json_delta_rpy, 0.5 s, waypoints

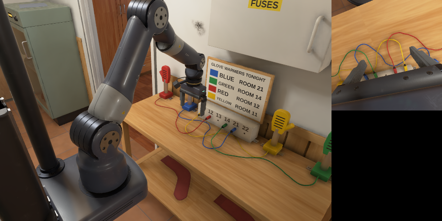R 553 85 153, 0 0 -100, -2 100 0, 110. Base. Camera -135 -523 699, 56 64 -52, 75 -66 -1

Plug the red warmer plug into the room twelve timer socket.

{"done": true}
